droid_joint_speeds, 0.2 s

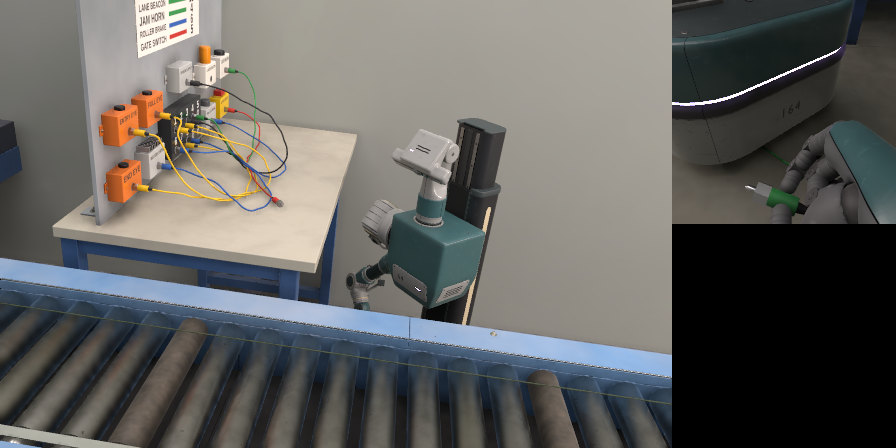R joints -50 18 41 55 91 -89 -111, -143 -340 155, -31 48 -82, 84 54 0, 3, tips 18 33 107, 18 58 108, 7 45 63, -10 43 56, -22 42 51. Torso joints 258. Base. Camera 1139 989 1486, -56 -71 -43, -81 58 9

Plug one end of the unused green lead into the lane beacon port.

[0.01, 0.01, 0.00, -0.03, 0.00, 0.00, -0.01, 1.00, 0.000, 0.000, 0.000, 0.000, 0.000, 0.000, 0.000, 0.000, 0.000, 0.000, 0.000, 0.000, 0.000, 0.000, 0.000, -0.090, 0.000, 0.000, 0.00]
